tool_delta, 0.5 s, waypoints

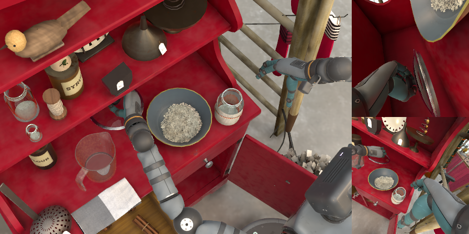R 317 1142 647, -19 97 -13, -64 -2 77, 96, tips 15 -12 123, 21 106 124, 4 107 126, -12 107 122, -28 105 102. L -155 1297 689, -80 40 45, -45 8 -89, 20, tips 16 -30 123, 21 -62 124, 3 -68 125, -12 -62 121, -28 -63 109. Camera 1446, 3 90 44, 100 -3 0

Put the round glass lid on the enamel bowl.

R500500500t500499500i500501500m500500500r499500500l500500500 L531466414511501504485t498491498i500503499m500507498r500501500l500501500
